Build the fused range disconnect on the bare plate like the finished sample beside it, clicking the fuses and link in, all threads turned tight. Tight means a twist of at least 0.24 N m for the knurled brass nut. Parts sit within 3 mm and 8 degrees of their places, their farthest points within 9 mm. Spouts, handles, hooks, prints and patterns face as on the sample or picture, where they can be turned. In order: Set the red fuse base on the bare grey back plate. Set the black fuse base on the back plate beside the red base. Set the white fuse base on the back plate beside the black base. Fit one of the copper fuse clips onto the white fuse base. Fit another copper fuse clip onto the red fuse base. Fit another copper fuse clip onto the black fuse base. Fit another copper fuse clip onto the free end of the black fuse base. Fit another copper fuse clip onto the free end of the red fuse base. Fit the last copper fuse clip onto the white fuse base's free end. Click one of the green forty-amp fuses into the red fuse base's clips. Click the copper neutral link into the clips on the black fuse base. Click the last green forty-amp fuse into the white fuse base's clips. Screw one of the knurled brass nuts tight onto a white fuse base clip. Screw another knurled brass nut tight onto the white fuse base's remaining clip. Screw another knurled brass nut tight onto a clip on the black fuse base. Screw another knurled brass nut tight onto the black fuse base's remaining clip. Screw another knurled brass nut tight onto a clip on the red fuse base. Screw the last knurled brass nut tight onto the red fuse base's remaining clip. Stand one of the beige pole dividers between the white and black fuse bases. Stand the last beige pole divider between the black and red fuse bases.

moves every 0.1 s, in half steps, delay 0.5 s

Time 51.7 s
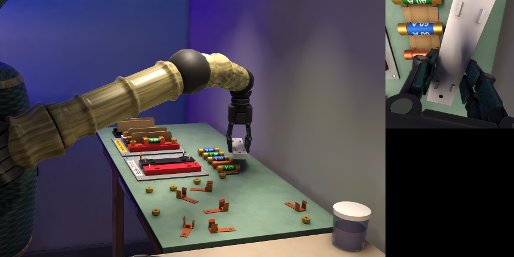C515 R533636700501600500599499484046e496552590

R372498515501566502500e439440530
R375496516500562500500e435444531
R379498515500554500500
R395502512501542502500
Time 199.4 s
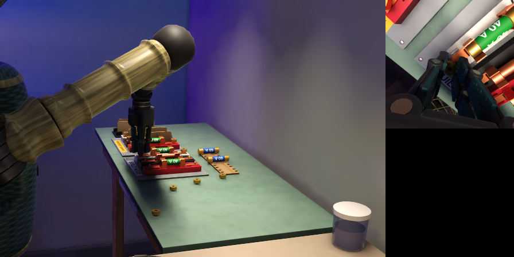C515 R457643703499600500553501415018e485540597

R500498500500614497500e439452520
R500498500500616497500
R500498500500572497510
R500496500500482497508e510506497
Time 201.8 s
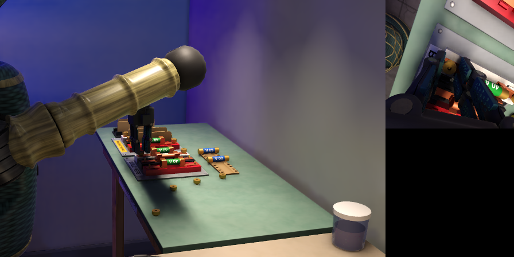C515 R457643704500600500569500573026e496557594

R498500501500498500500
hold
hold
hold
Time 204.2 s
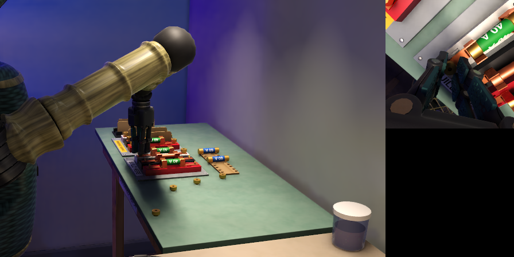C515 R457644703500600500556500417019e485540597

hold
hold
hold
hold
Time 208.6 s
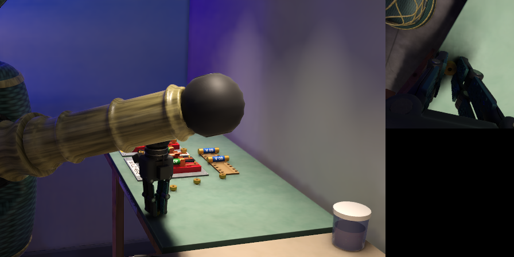C515 R477651592501600500584500555018e509555484

R517434590498446501500e512472573
R521458610501438502500e518484597
R523478621501432502500e523500611
R524492623500426500500e524510613
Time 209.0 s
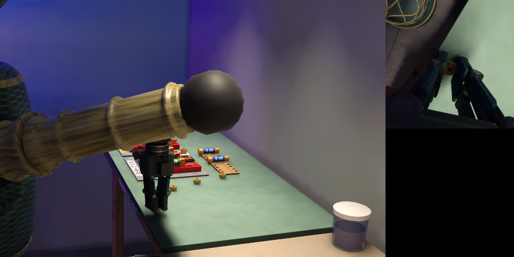C515 R478643595500600500578500562018e508551485

R524498623502422499500e520520614
R524502626503420500500e515526612
R524504623503418500500e511530610
R524502623503418500500e506532610
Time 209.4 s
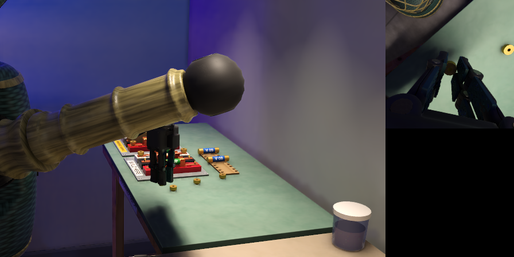C515 R482633614499600499549501587018e512547505

R524502623502418499500e500534609
R524502623502420499500e494536609
R526502624502422499500e489534608
R524504623503428500500e483534608
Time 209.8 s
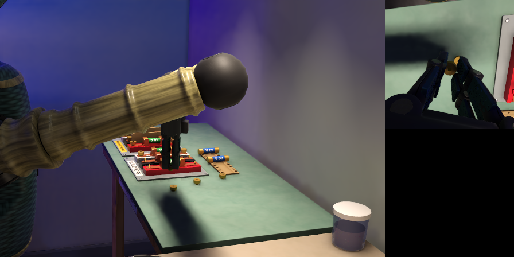C515 R487632640499600499492501600018e515552530

R523504621503434500500e478534604
R522510614503440497500e474536600
R520520595503454497500
R516532572503466497500
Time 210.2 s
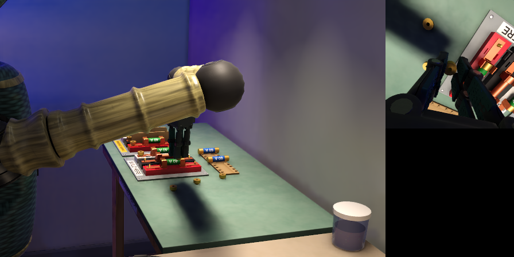C515 R494632670499600499431500572018e514560554

R511534541502478499500
R504530517502488499500
R502518506502494499500
hold
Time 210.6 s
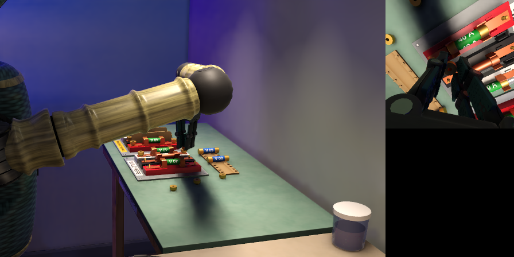C515 R498634695499600499407499536018e508567576

hold
hold
R502500499
R504502499
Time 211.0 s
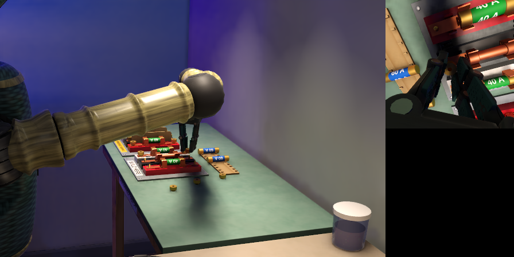C515 R499640701499600500403499525018e506571582

R504508499
R502512499e503512497
R500512500e503512500
R498512501502508499490e500500503
R498506501502542499500e494478502
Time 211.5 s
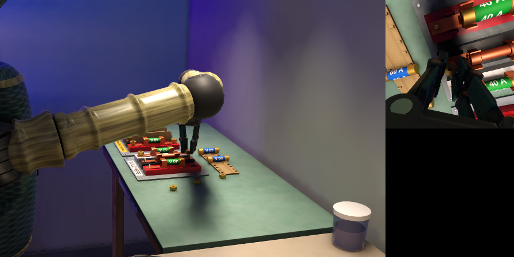C515 R500640701499600500403499525018e507571582

R500502500500580500500
R500502500499598498500e493478504
R500502500499600498500
R500502500500602500500e493478504
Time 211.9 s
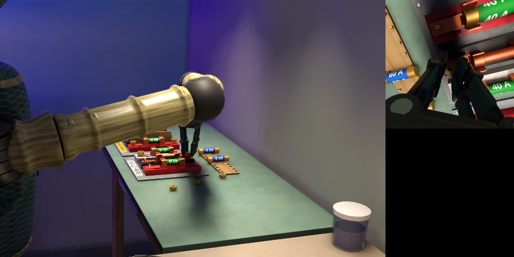C515 R500643701499600500403499526018e507572582

R500502500500604497500e493478504
R500502500499606498500
R500502500500606500500e491478505
R500502500500606497500
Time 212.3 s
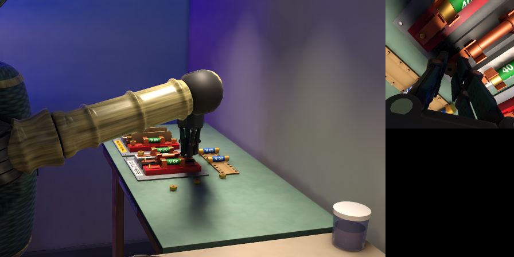C515 R500643701499600500441500581018e505567583

R500502500500606497500e487472506
R500502500502606499500
R500502500502606499500e487472506
R500502500500606497500
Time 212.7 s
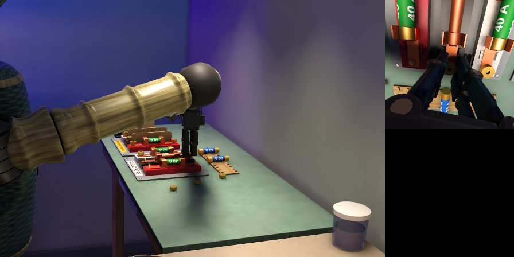C515 R500643701499600500516500599018e504562583

R500502500502606499500e485470507
R502500499502598499500
R502500499500572497500
R502500499500548497500e491486505
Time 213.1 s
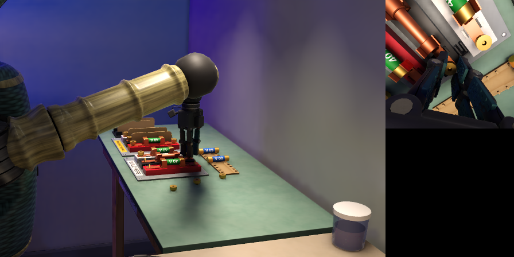C515 R500643701499600500576500565018e501556585

R502500499500538497500
R502500499500536497500
R502500499500534497500
R502500499500538497500
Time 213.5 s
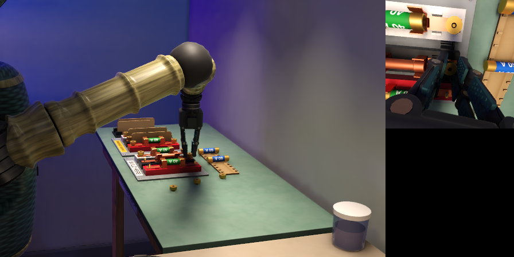C515 R500643701499600500600501496018e497550587

R502500499500564497500e486480509
R502500499500592497500
R502500499500608497500e470462517
R502500499500610497500
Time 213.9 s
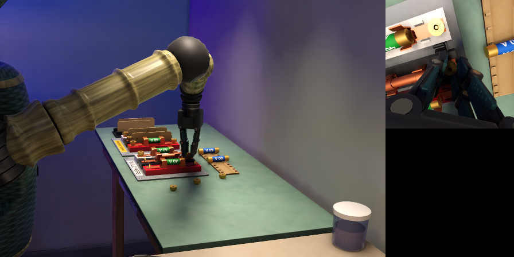C515 R500643701499600500594501467018e496547587

R502500499500610497500e463460521
R503498500500612497500
R503498500500612497500e458462525
R503498500500610497500
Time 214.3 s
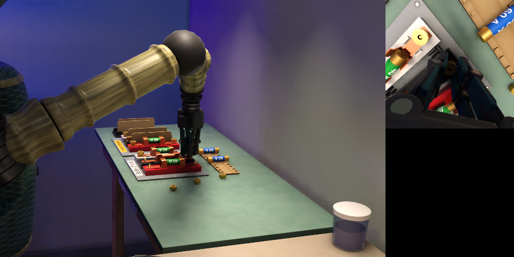C515 R500643701499600500563501422018e492542589

R504498499500610497500e452464527
R504498499500606497500
R504498499500568497500
R504496499499526498500
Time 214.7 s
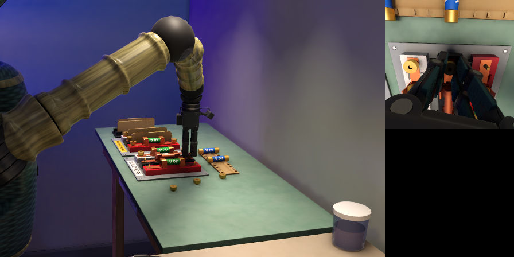C515 R500643701499600500474500403018e484534594

hold
hold
R502498499499454498510e521512488
R499498498499406498508
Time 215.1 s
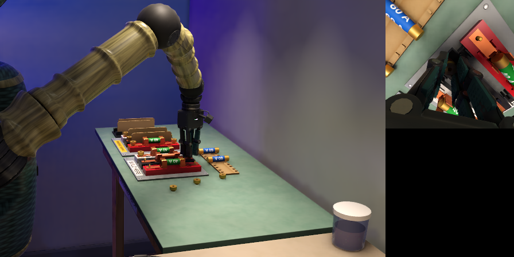C515 R500644701499600500418499443018e475528599

R499498498499388498500e545530473
R497498500499388498500
R498500501498388501500e543538477
R500500500498388501500e543542477
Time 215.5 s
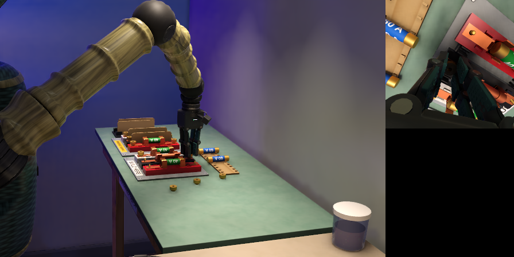C515 R500644701499600500419499442018e476529598

R501502502498390501500
R500500500500390500500e533538483
R498500501500390500500
R500500500498392501500e528538487
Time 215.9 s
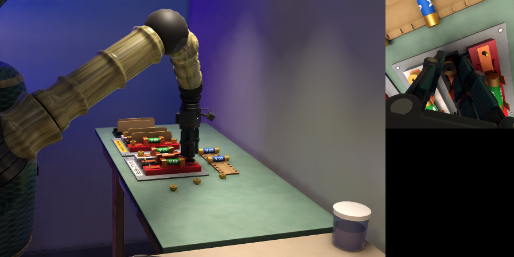C515 R500643700500600500488500401026e486535593

R500500500498394501500
R500502500500394500500e525536487
R498500501500394500500
R500500500500394500500e521534491
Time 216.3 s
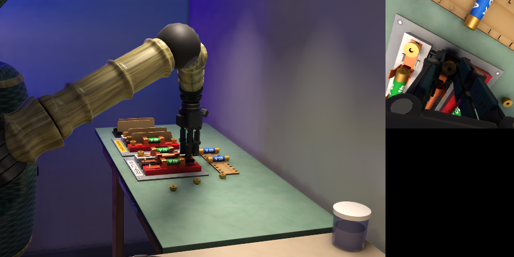C515 R500643700500600500573500432026e493544589

R500500500498394501500
R499502498498396501500e516532492
R497500500500394500500e516534492
R500500500500394500500
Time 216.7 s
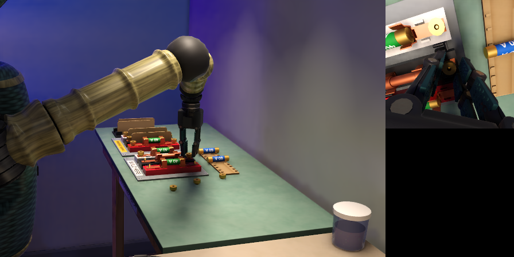C515 R500643700500600500600500496026e498551586

R500500500500394500500e512526495
R498500501500394500500e512528495
R500500500498394501500
R500500500498396501500e509526495
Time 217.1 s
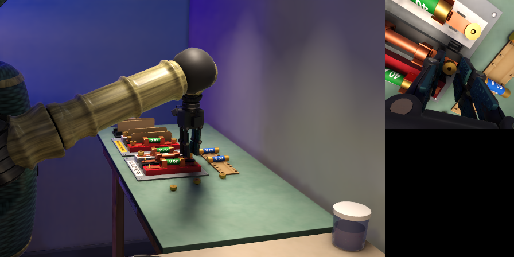C515 R500643700500600500573500569026e502558584

R498498501500398500500
R499502498500400500500e509524495
R500500500500406500500
R500500500500442500500
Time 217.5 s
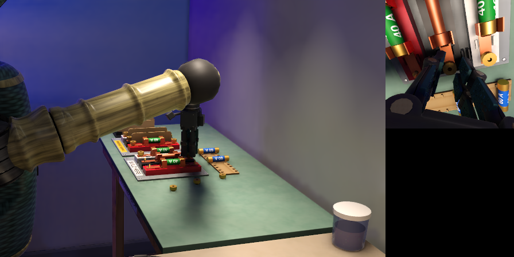C515 R500643700500600500491500600026e504564583

R500500500500480500500
hold
R500500500
R500500500500508500474e501506502
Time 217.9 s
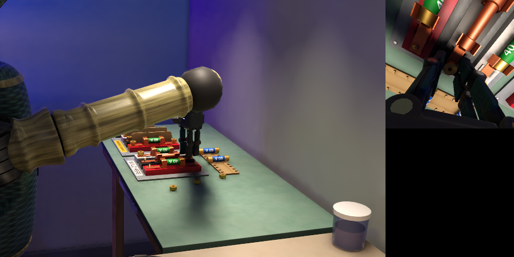C515 R500643700500600500426500567026e506568582

R498498501500542500500e498498501
R500500500500582500500
R500498500500600500500e493478504
R500498500500604497500
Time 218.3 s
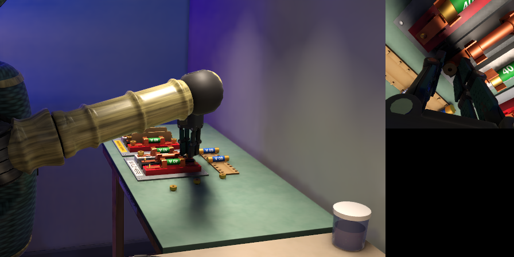C515 R500643700500600500420500560026e506568582

R500498500502604499500e493476504
R500498500502604499500
R500498500500604500500e491478505
R500498500500604500500
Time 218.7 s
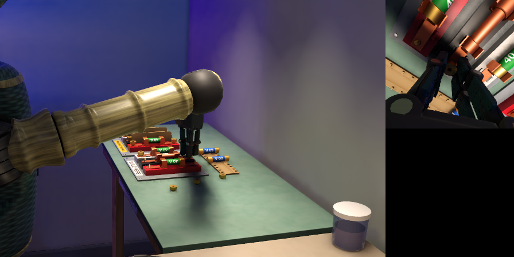C515 R500643700499600500459500591018e505566583

R500498500502602499500e488472505
R500498500500602497500e488474505
R500498500502604499500
R500498500502606499500e482466507
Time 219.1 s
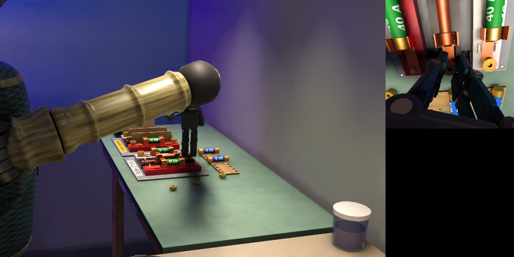C515 R500643701500600500527500596018e503561584

R500498500500606497500
R500498500500608497500e479466509
R500498500500608497500
R500498500500608497500e476464512
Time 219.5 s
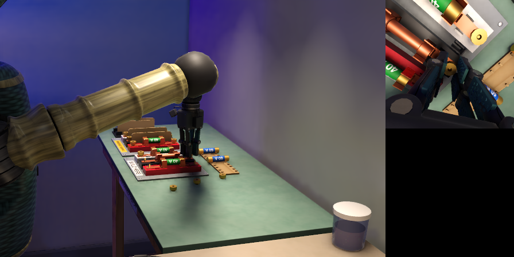C515 R500643701499600500587501550018e500555585

R500498500500608497500
R500498500500608497500e470460514
R500498500500610497500
R500498500500612497500e464460519
